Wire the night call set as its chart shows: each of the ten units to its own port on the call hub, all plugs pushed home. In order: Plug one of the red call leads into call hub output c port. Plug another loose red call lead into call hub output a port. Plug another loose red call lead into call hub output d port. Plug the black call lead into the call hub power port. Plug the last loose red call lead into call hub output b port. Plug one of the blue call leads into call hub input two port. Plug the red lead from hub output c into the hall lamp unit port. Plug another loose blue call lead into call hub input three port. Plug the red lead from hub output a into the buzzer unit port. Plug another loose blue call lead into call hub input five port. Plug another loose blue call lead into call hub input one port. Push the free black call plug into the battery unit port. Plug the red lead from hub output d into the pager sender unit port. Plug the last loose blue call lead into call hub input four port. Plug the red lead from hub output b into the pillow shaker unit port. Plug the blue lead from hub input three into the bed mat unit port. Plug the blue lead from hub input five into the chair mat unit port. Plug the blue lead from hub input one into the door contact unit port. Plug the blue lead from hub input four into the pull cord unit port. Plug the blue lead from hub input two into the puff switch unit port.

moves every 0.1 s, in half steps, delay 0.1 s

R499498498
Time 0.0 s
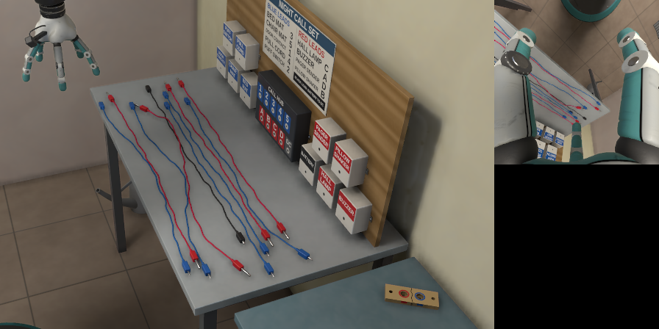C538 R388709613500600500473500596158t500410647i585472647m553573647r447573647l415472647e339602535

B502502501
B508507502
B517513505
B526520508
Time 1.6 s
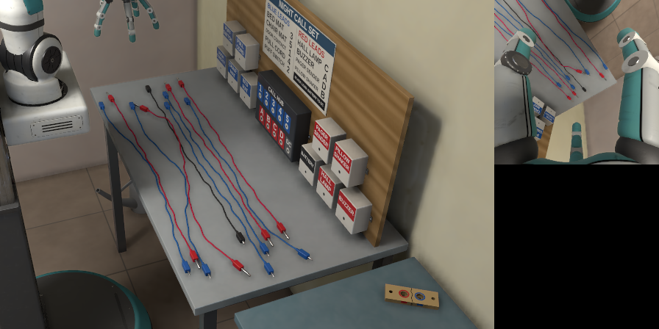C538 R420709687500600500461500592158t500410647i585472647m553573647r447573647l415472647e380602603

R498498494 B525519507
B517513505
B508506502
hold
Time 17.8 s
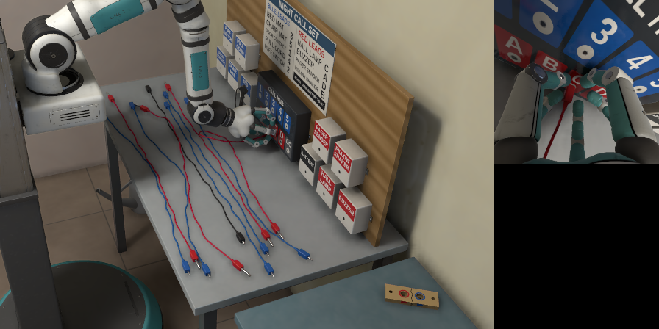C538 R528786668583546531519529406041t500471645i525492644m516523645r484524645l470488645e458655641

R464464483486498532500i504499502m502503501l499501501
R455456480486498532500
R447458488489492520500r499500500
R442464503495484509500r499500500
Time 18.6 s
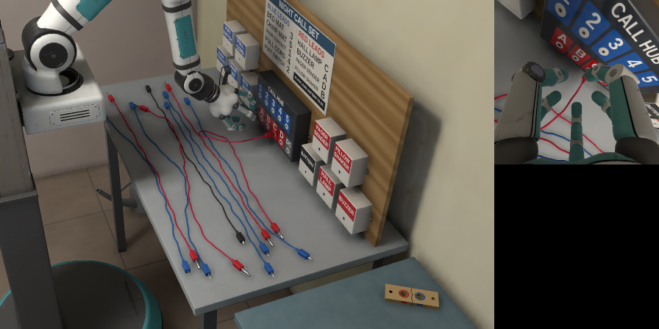C538 R505774671563567539533522408049t500467646i530490647m519527646r481526646l469490647e443632637

R436494558499464503500
R439494561499462503500
R440496563500462500500
R440498563500462500500
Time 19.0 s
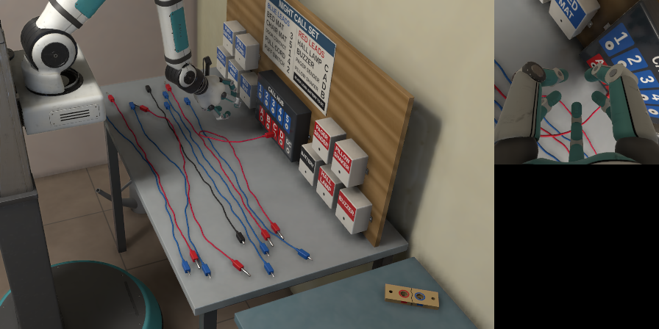C538 R492772685549568554557521421049t500467646i530490647m519527646r481526646l469490647e440630641

R441498565501464502500
R443498566501464502500
R443498564500462500500
R443498564498462501500
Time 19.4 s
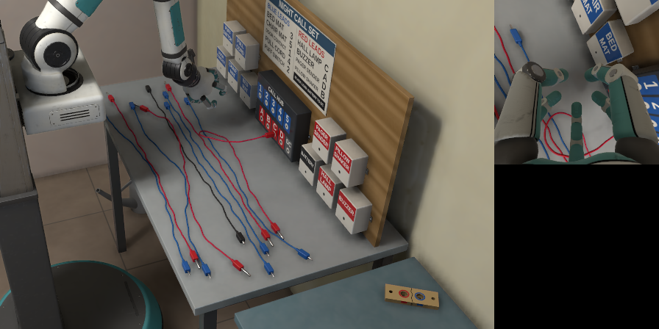C538 R479773700533569565576521439049t500467646i530490647m519527646r481526646l469490647e437631646

R443498566498464501500
R443500566501464502500
R443500566501462502500
R443498564500462500500
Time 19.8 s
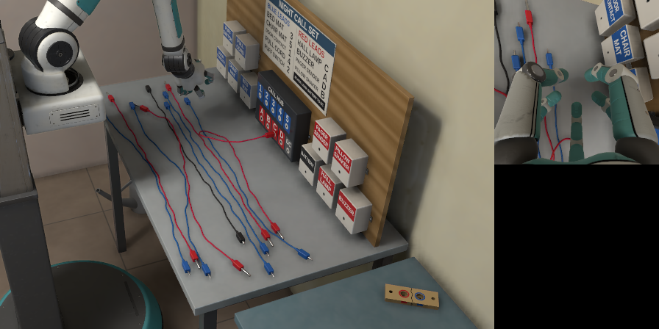C538 R466773715514570570590521461049t500467646i530490647m519527646r481526646l469490647e434632652

R443500566500464500500
R443502566499464503500
R443504566499462503500
R443506566500464500500
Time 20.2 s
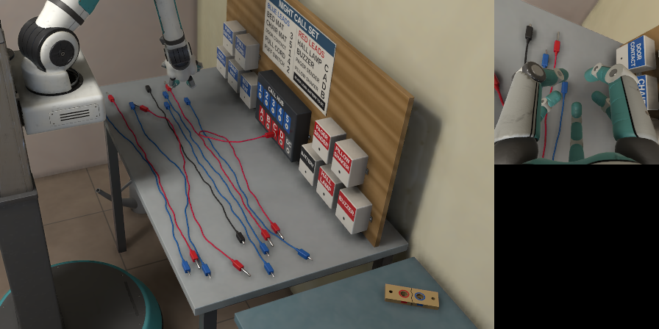C538 R453774730494570571597521487049t500467646i530490647m519527646r481526646l469490647e431635659

R445512565500464500500
R450516561500466500500
R462524547501472502500
R473526533501478502500
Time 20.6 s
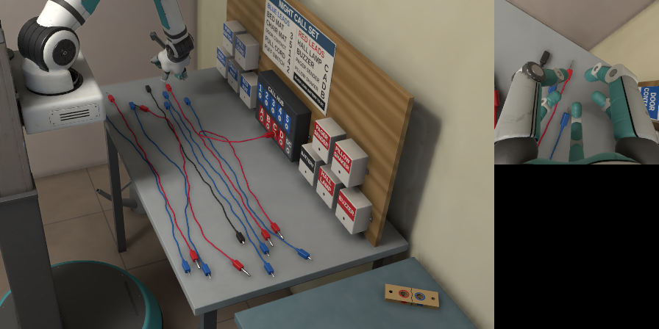C538 R442777744476571567597521512049t500467646i531490647m519527646r481526646l469490647e429642667

R486516517500488500500
R495504504500496500500
hold
hold
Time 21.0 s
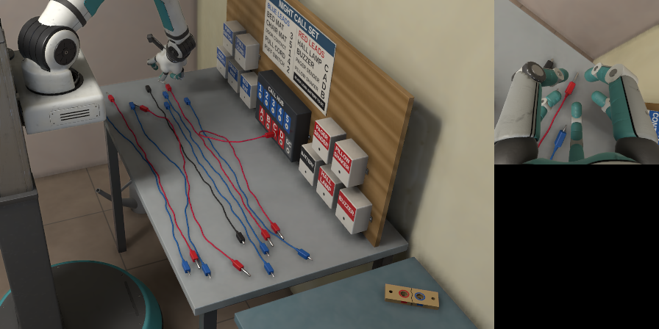C538 R439781748471571564596522519049t500467646i531490647m519527646r481526646l469490647e429645670

R497510503
R494526511
R491538515
R492542512
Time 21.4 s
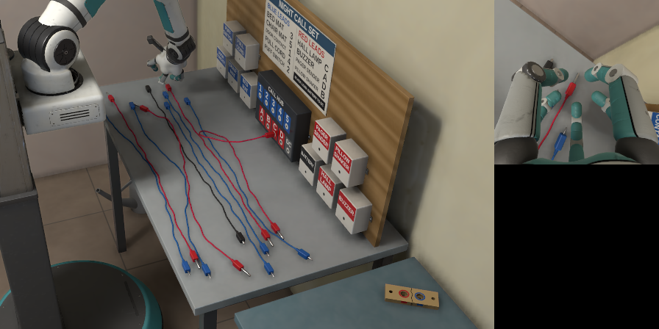C538 R438784750471571564596522519049t500467646i531490647m519527646r481526646l469490647e430650673

R493542505
R497536499
R498526496
R499516498
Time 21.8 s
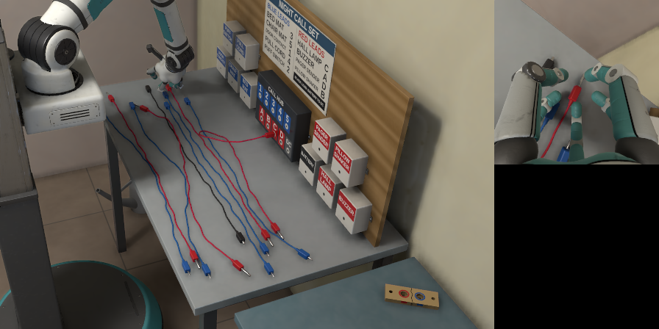C538 R438793751471571564596522519049t500467646i531490647m519527646r481526646l469490647e431657676

R496508500
R494502502
R489500505
R484498509
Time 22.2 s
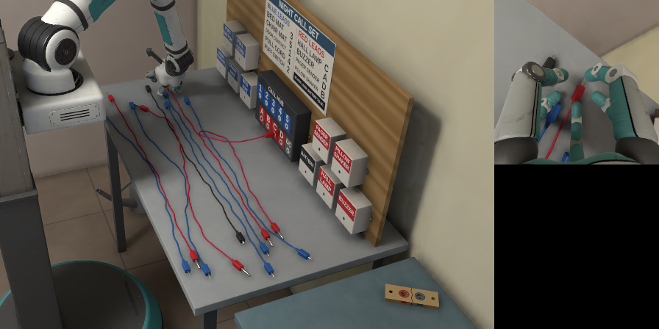C538 R437795752471571564596522519049t500467646i531490647m519527646r481526646l469490647e430658677

R482498510
R484496509
R492490508r499501500
R505484507
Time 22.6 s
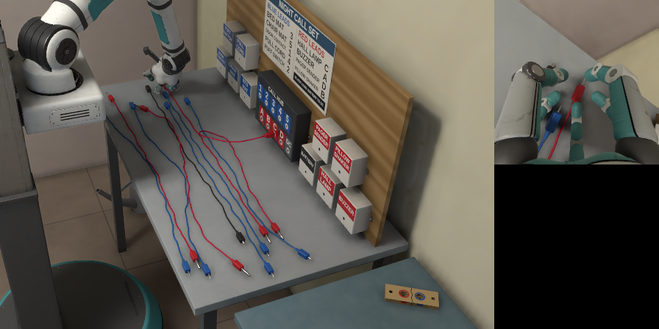C538 R434795754471571564596522519049t500467646i531490647m519527646r481526646l469490647e428658678

R515486509
R518492512
R511496510
hold
